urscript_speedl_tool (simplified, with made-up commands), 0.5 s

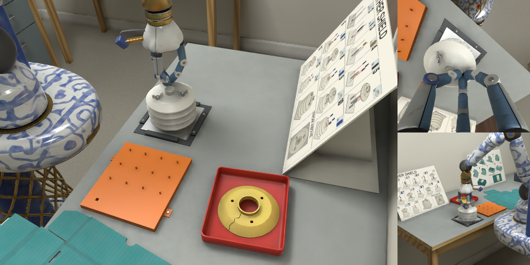R -103 507 727, 1 100 0, 27 0 96, 3, tips 0 -13 145, 8 5 146, -6 1 145. Base. Camera 614, -4 69 72, 100 6 0

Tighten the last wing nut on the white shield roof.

speedl(in_tool([0.003, -0.001, 0.000, 0.00, 0.00, 2.25]), a=5)
rq_move(255)
set_thumb([0.000, 0.000, 0.000])
set_index([0.000, 0.000, 0.000])
set_middle([0.000, 0.000, 0.000])
set_base([0.000, 0.000, 0.000])
